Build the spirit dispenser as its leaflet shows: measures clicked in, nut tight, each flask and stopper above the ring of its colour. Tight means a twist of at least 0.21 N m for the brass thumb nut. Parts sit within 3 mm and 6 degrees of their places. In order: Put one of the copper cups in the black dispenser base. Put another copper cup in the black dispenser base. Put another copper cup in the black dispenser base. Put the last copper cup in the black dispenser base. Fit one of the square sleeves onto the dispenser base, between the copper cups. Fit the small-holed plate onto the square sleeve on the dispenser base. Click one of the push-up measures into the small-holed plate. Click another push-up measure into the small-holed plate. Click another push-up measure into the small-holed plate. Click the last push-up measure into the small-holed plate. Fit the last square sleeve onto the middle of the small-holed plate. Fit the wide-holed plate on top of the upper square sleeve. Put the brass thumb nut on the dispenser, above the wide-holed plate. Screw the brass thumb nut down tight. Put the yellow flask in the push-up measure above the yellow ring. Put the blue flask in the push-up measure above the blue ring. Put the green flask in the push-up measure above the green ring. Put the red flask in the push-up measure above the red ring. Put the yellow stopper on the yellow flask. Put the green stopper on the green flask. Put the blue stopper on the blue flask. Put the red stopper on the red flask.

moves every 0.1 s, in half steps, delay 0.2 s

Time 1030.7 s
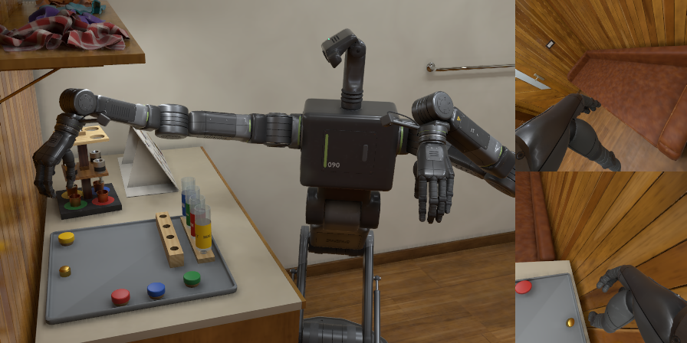C522 R376641564500600501454500411045t515517624i524577625m507577626r490540566l478539560e438617638 L593631531500600500512500599096t515512623i521394624m504394625r487393622l472396602e660627571

R485606516500488500500
R489604520500492500500
R491604524498494500500
R493604526
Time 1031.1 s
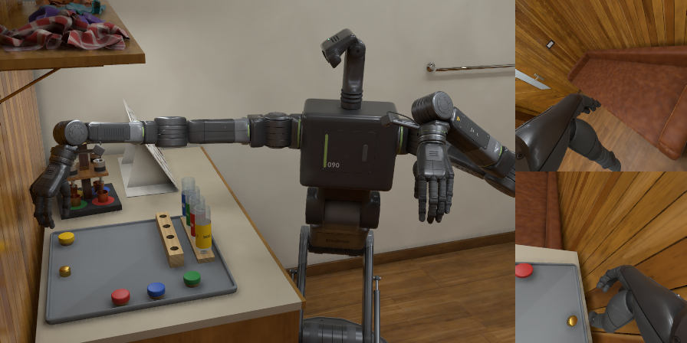C522 R372663566500600500463500407045t515517624i524577625m507577626r490540566l478539560e436625639 L593631531500600500512500599096t515512623i521394624m504394625r487393622l472396602e660627571

R493598526500498502500
R495592524e498524510
R499570516
R500546512
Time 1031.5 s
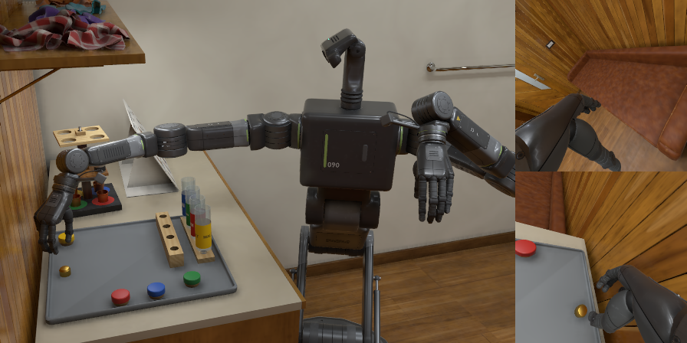C522 R370684570500600500466500406045t515517624i524577625m507577626r490540566l478539560e435633643 L593631531500600500512500599096t515512623i521394624m504394625r487393622l472396602e660627571

R504522504
R502508502
hold
hold
